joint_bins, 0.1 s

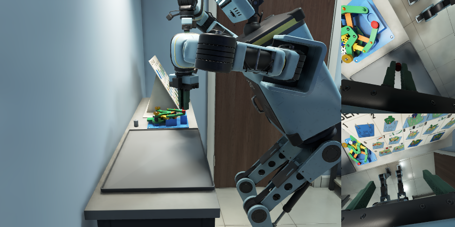R joints 159 40 -88 107 -53 105 -107, 398 -170 1146, 0 0 -100, 0 -100 0, 110. L joints 133 44 -95 124 100 -89 -54, 414 165 927, 0 1 -100, -73 68 1, 13. Torso joints 355. Base. Camera 406 1185 1181, 6 -96 -27, -100 -5 -3

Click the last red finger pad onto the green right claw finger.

127 128 128 129 128 127 128 255 127 112 128 120 128 130 136 0 129 128 128 128
